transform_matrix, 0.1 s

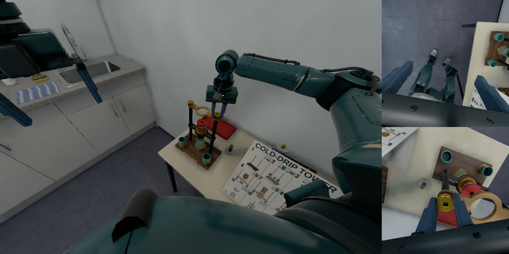R 475 -268 319, 0 0 -100, 45 89 0, 27. L 389 152 514, 0 0 -100, 33 -94 0, 110. Base. Head -18 45. Camera 107 -26 667, 67 -22 -71, -32 -95 0
right matrix: -0.893 0.449 0.002 0.475 0.449 0.893 0.001 -0.268 -0.002 0.002 -1.000 0.319; gripper: 0.027
left matrix: 0.943 0.334 0.003 0.389 0.334 -0.943 -0.003 0.152 0.002 0.004 -1.000 0.514; gripper: 0.110
base: 0.000 0.000 0.000
head: -0.321 0.784

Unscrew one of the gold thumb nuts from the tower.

right matrix: -0.877 0.480 0.002 0.475 0.480 0.877 0.001 -0.269 -0.002 0.002 -1.000 0.319; gripper: 0.037
head: -0.322 0.783
